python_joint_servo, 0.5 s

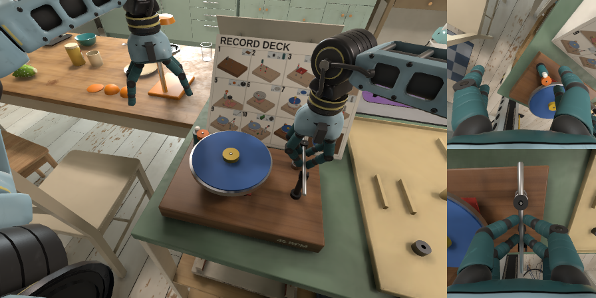R joints 113 5 -107 73 -65 83 -39, 495 25 131, 1 0 -100, 20 -98 1, 3, tips 19 -10 130, 19 9 130, -19 8 130, -19 -9 130. L joints 128 65 -111 90 -75 104 -21, 469 381 211, 0 0 -100, 71 -71 0, 112, tips 19 66 131, 19 -66 131, -19 -66 131, -19 66 131. Torso joints 648. Base. Camera 126 38 490, 62 31 -72, 45 -89 0
right.servo_j([1.964, 0.088, -1.866, 1.266, -1.133, 1.455, -0.681])
right.gripper.move(0.003)
right.move_thumb(0.019, -0.010, 0.130)
right.move_index(0.019, 0.009, 0.130)
right.move_middle(-0.019, 0.008, 0.130)
right.move_ring(-0.019, -0.009, 0.130)
left.servo_j([2.232, 1.133, -1.939, 1.571, -1.303, 1.809, -0.370])
left.gripper.move(0.112)
left.move_thumb(0.019, 0.066, 0.131)
left.move_index(0.019, -0.066, 0.131)
left.move_middle(-0.019, -0.066, 0.131)
left.move_ring(-0.019, 0.066, 0.131)
torso.move(0.648)
base.move(0.000, 0.000, 0.000)

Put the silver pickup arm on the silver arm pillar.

right.servo_j([1.960, 0.088, -1.869, 1.271, -1.137, 1.447, -0.677])
right.gripper.move(0.000)
right.move_thumb(0.019, -0.005, 0.128)
right.move_index(0.019, 0.001, 0.126)
right.move_middle(-0.019, 0.001, 0.126)
right.move_ring(-0.019, -0.001, 0.125)
left.servo_j([2.232, 1.134, -1.939, 1.571, -1.303, 1.809, -0.371])
left.move_index(0.019, -0.067, 0.131)
left.move_middle(-0.019, -0.065, 0.131)
